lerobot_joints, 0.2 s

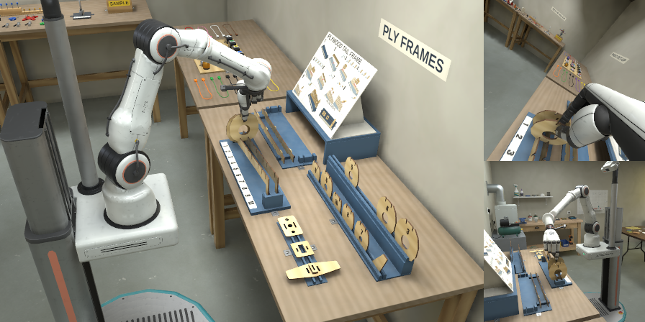R joints -26 18 106 44 52 -110, 522 388 173, 2 13 -99, 12 98 13, 0, tips 22 56 177, 24 75 179, 9 64 89, -14 61 79, -31 59 72. Torso joints 549. Base. Camera 101 -1164 1051, 21 80 -56, 97 -26 0
{"j1.pos": -25.6, "j2.pos": 18.3, "j3.pos": 105.7, "j4.pos": 43.6, "j5.pos": 51.7, "j6.pos": -110.1, "grip.pos": 0, "thumb_x.pos": 22.3, "thumb_y.pos": 55.5, "thumb_z.pos": 176.6, "index_x.pos": 24.5, "index_y.pos": 75.0, "index_z.pos": 178.5, "middle_x.pos": 9.3, "middle_y.pos": 64.0, "middle_z.pos": 89.1, "ring_x.pos": -14.4, "ring_y.pos": 60.7, "ring_z.pos": 79.4, "little_x.pos": -31.2, "little_y.pos": 59.1, "little_z.pos": 72.2, "t1.pos": 549.2, "forward.pos": 0.0, "left.pos": 0.0, "turn_left.pos": 0.0}

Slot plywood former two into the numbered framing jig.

{"j1.pos": -25.5, "j2.pos": 19.5, "j3.pos": 106.5, "j4.pos": 45.8, "j5.pos": 50.4, "j6.pos": -112.2, "grip.pos": 0, "thumb_x.pos": 24.3, "thumb_y.pos": 70.2, "thumb_z.pos": 171.5, "index_x.pos": 26.1, "index_y.pos": 61.1, "index_z.pos": 172.6, "middle_x.pos": 9.3, "middle_y.pos": 64.1, "middle_z.pos": 89.2, "ring_x.pos": -14.7, "ring_y.pos": 60.8, "ring_z.pos": 79.2, "little_x.pos": -30.4, "little_y.pos": 58.6, "little_z.pos": 72.8, "t1.pos": 549.3, "forward.pos": 0.0, "left.pos": 0.1, "turn_left.pos": 0.0}
